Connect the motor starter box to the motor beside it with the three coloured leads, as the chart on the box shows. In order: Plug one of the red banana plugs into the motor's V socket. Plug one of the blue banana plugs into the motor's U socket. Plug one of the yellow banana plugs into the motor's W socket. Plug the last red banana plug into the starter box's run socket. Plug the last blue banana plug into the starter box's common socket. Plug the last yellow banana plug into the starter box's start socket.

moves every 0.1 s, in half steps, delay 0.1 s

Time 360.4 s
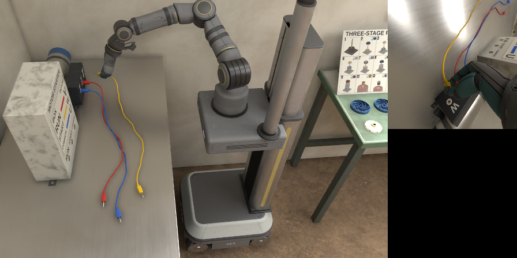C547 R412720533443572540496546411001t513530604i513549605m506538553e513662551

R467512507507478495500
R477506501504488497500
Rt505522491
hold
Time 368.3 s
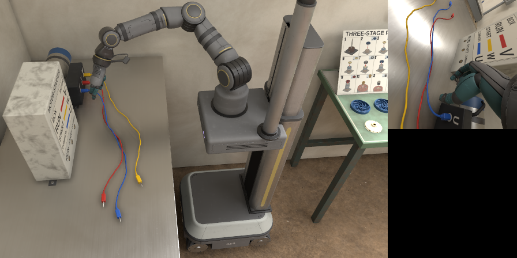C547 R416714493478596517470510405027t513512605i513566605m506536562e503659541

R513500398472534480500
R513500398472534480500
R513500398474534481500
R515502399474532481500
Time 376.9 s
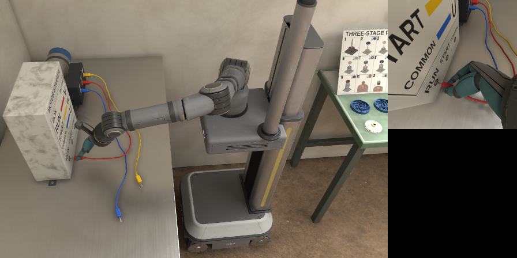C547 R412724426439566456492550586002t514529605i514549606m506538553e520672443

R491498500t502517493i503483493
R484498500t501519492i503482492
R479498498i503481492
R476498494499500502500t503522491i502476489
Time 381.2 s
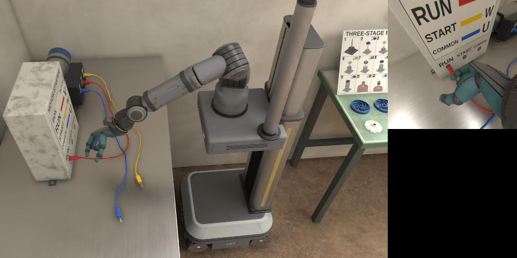C547 R426715418468563429428532561028t513512604i513567605m505537562e529646457

R524500451507456513500
R524504454507456513500
R525508457505456512500
R527514458505456512500
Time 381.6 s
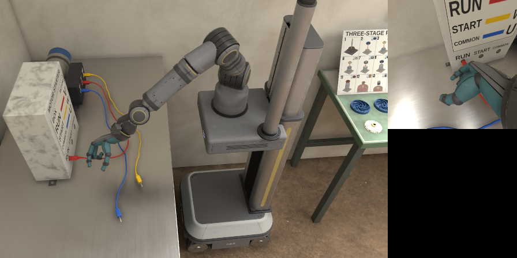C547 R431715409483564425412524540028t513512604i513567605m505537562e522640467

R529516459505456512500
R530518457505456512500
R530520457505456512500
R529522459505456512500
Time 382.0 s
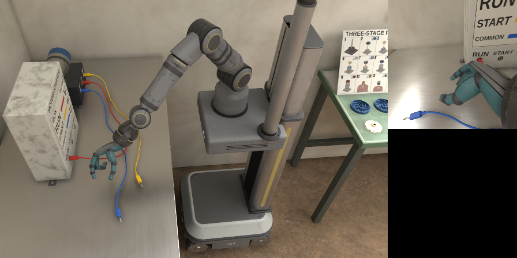C547 R436719402498567426402515516028t513512604i513567605m505537562e510640478

R531524460505456512500
R530524461505456512500
R526524464505456512500
R518526471505458512500
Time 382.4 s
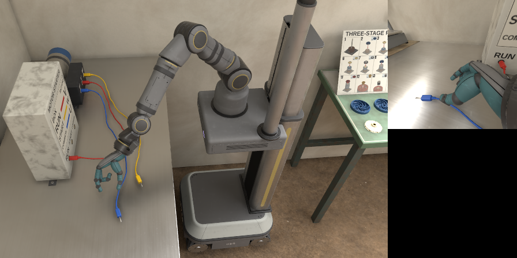C547 R442723394512570430401507490028t513512604i513567605m505537562e500645484

R511526479505460512500
R507522488504468509500
R503516495502478505500
R501508498
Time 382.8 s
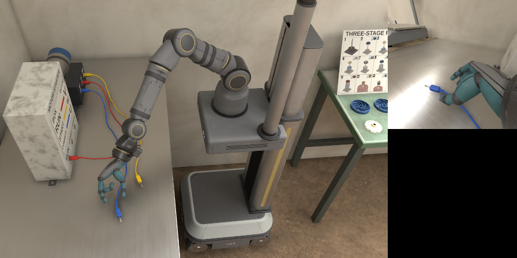C547 R445728390523574437406501466028t513512604i513567605m505537562e492653488

R500502500500496500500
hold
hold
hold
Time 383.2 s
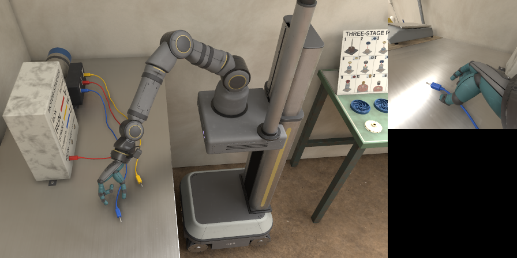C547 R445729390526574438408500461028t513512604i513567605m505537562e490655489

R503500490t500505500i500495500
R508502477500498500500
R514510462t500505500i500495500
R515518458t500504500i500495500
R512522468t500504500i500495500
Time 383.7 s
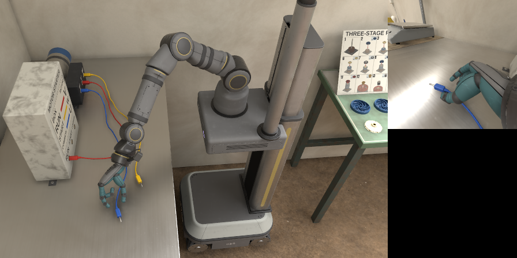C547 R446730386526574439408500461021t513516604i513563605m505537562e490656485

R507520483i500494500
R500512496t500503500i500494500
R500506500t500503500i500494500
R499504502t500504500i500494500
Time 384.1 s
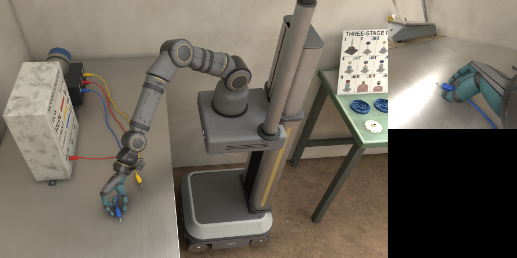C547 R448733382526574439408500461014t513520604i513556606m505537562e490659481

Rt500504500i501494500
Rt500504500i501494500
Rt500504500i501494500
Rt499504500i500494499
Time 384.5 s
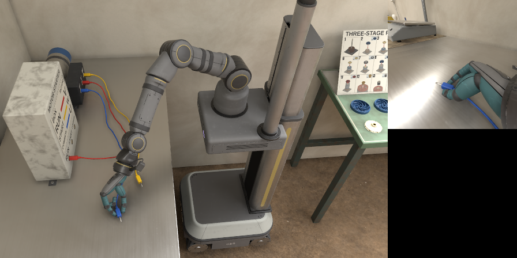C547 R448734382526574439408500461007t513524604i514549606m505537562e490659481

Rt499501500i500496499
Rt500509497i502489496m500500499
Rt501518493i504482491m500500497
Rt502524490i505477488
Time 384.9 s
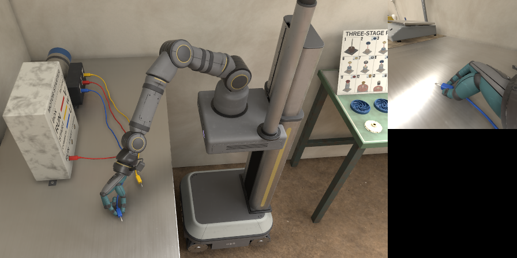C547 R448734382526574439408500461005t514525605i514546606m505537562e490659481

Rt501517494i503485493m500500497
R499496502500504500500t500510497i502491496m500500497
R501488503500512500500
R500478509500524500500m500500497
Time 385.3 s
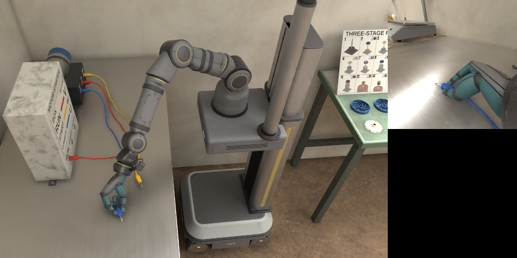C547 R448734382526574439408500461003t514526604i514546605m505537558e490659481

R500466518500534500500
R490458536500542500500
R483456554500546500500t501512496i502487495m500500498
R478456567502548501500t501515496i502485494m500500498
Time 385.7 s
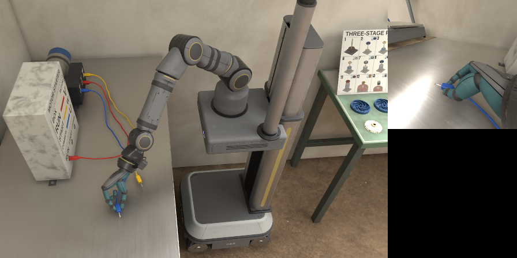C547 R447729384515574435402501479003t513526604i514546605m505537555e500650476

R476456575502548501500t502517494i502483492
R474458579502548501500t502519493i502480490m500501499
R473464581500548500500t503521492i503478489
R474474583500546500500t503522491
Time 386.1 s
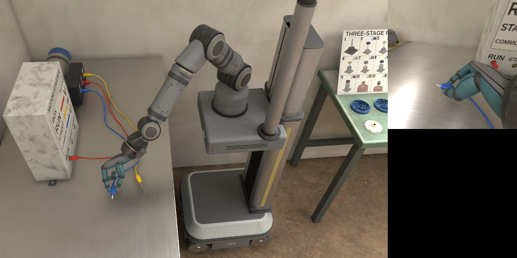C547 R442722396495575434400500508003t513526604i515546605m505537553e515641471

R473484585500546500500t504522491
R473490585502548501500e561504467
R473492585502548501500e537502481
R473496585502548501500e513498500
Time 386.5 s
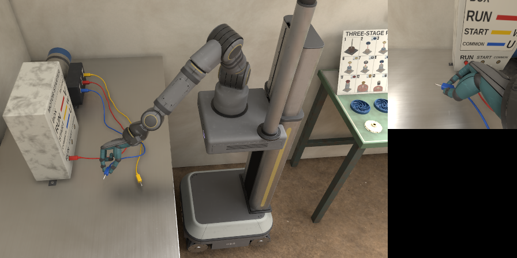C547 R437718411477574437407501536003t513527604i514546605m505538553e527639466

R474500588502548501500
R472500587501546498500t503518493i504480490
R473498585501546498500t502511497i502487495m500500499
R473498585501546498500t502509498i502490496
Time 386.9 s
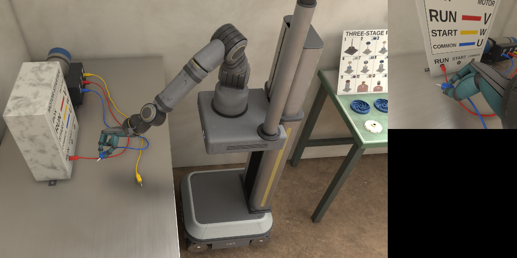C547 R432717427459575447421500561003t513527604i514546605m505538553e528638467

R472498582502548501500
R472500582502548501500t501510497
R470502582500546500500
R467508582500546500500
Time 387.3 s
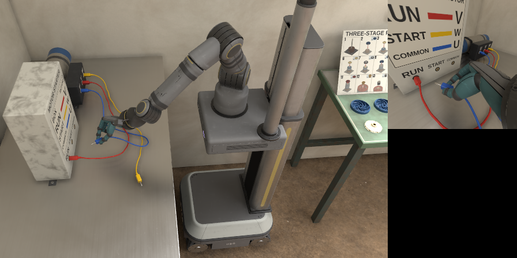C547 R426717442446575461442500582004t514525604i514546605m505538552e525638468

R468512578500546500500
R467518571501548498500e466530475
R464518560500546500500
R461518543502542501500
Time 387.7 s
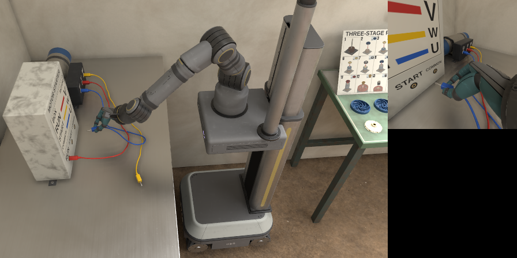C547 R421719456438575479468501595004t514525604i514546605m505538552e520642466

R462518525502536501500
R468514510500524500500
R478508504500514500500t500512497i501489496
R488502501t500511497i501490496
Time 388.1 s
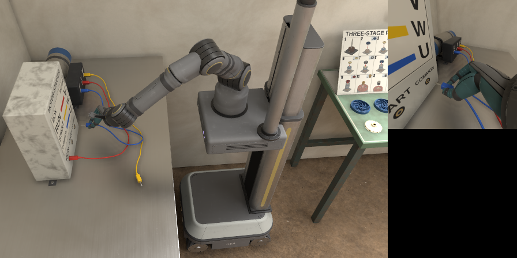C547 R414723462434575494491500600004t514525604i514546605m505538552e512649462

hold
Rt501510497
R499500502
hold
R497500501
R491500500499496497500
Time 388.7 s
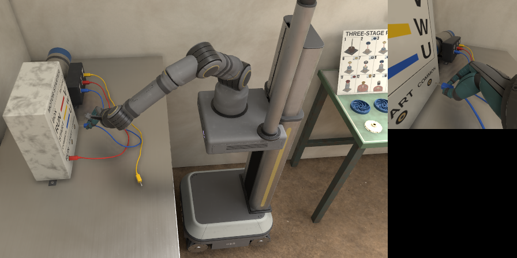C547 R412723462434575496493500600004t514526604i514546605m505538552e511651462

R482500500500492496500
R480500499
R482500500499496497500
R487498500
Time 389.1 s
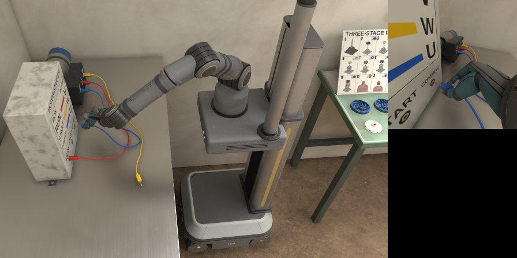C547 R410723462436576494490500599004t514526604i514546605m505538552e509651462

R487498502
hold
hold
hold
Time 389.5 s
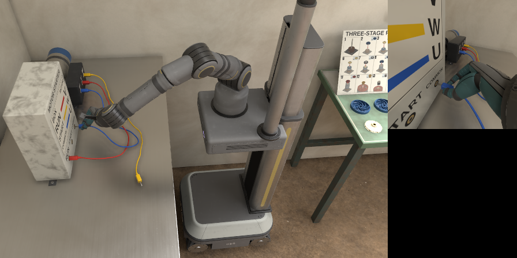C547 R408723462436577493489500599004t514526604i514546605m505538552e508652463

R491500500t500513496i502488496m500500501
R485500499t501517494i503484493
R480500496i503483493
R477500492t502521492i504479490
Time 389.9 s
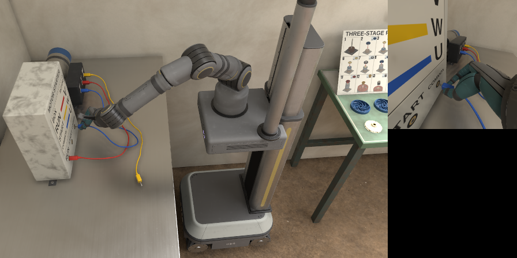C547 R407723462436577493489500599003t513526604i514546605m505538553e507653463

R475500491t503524490i505475487
R475502491t504527488i505472484
R479502493t505530485i507469480
Rt506532482i508466477
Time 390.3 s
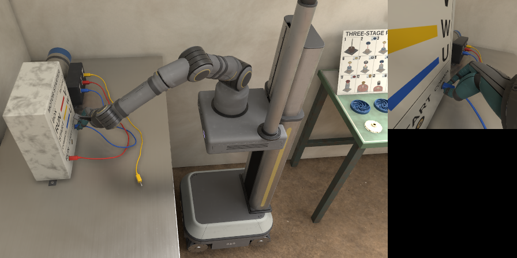C547 R404723461436577494490500599002t512528604i513547606m505538553e504656463

R488502493t506533481i508465475
hold
Ri508465476
R489502494
R497500501
R504500505
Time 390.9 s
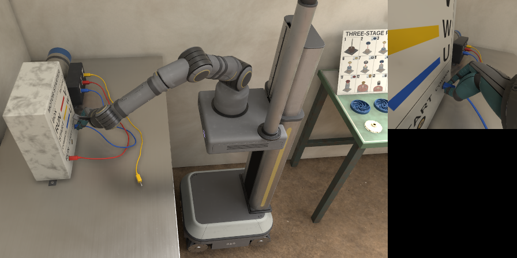C547 R404723461436577494490500600001t512529603i513547606m505538553e504656463

R506500506
hold
Rt505527487i507469481m500500499
Rt503520492i505476488
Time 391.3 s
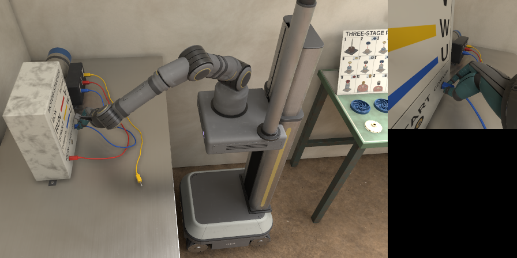C547 R404723461436577493489500599002t514528603i514547605m505538553e505655463

Rt503523490i506473485
Rt502516494i504481491
R503496504t500506498i501494498
R504494502t500500499i500501500
R508490502t500500499i500502500
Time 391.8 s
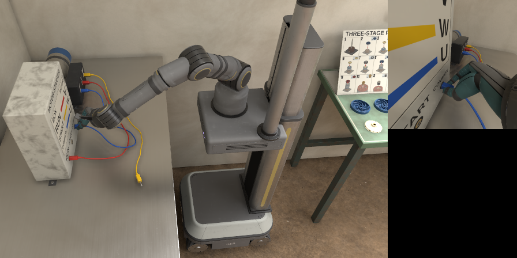C547 R404723461436577493489500599003t514526604i513547605m505538552e505654463

R512486504t500499500i500502500
R513486505500494500500t500499500i500502500
R513488505500486500500t500495500i499507499m500500502
R518486505500472500500t499491501i499512500m500499504e535464512
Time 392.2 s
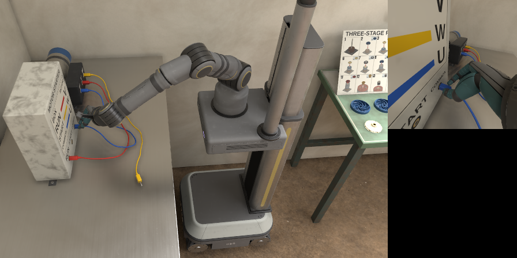C547 R406721462436577492488500599007t514525604i513550606m505538552e507652464

R526480502500462500500t499486501i499516500m500499507
R538476497500456500500t499491501m500499503
R544474489498454499500m500500505
R549476481498454499500m500500504
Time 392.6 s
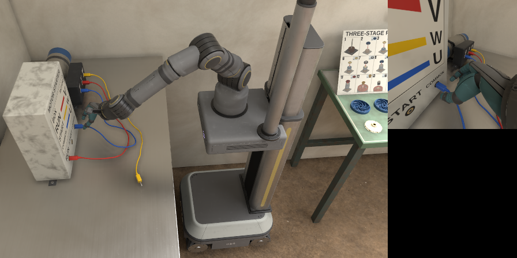C547 R411718461439576480468500595025t513513605i512565606m505537558e514645467

R550478474497454501500
R549486467497454501500m500500502
R548492462498452499500
R547498459500452500500e538480514
